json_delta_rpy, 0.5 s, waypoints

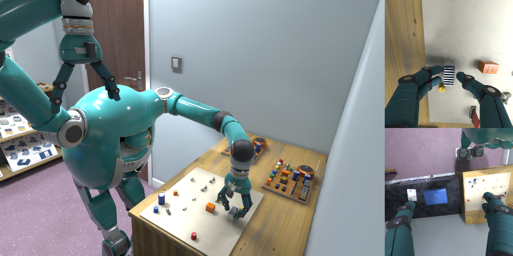R 330 -291 448, 0 0 -100, 0 100 0, 126, tips 0 -75 146, 12 74 147, -12 74 147. L 601 37 46, 0 0 -100, -100 -8 0, 27, tips 0 23 146, 12 -21 147, -12 -21 147. Base. Camera 850 -575 624, -54 74 -40, 79 61 5

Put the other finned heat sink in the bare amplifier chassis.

{"right": {"position": {"x": 0.0, "y": 0.1, "z": 0.0}}, "left": {"position": {"x": 0.4, "y": 0.4, "z": -3.1}, "grip": 0.02, "thumb": {"thumb_x": 0.0, "thumb_y": -9.2, "thumb_z": 0.0}, "index": {"index_x": 0.0, "index_y": 8.8, "index_z": 0.1}, "middle": {"middle_x": 0.0, "middle_y": 7.4, "middle_z": 0.0}}}
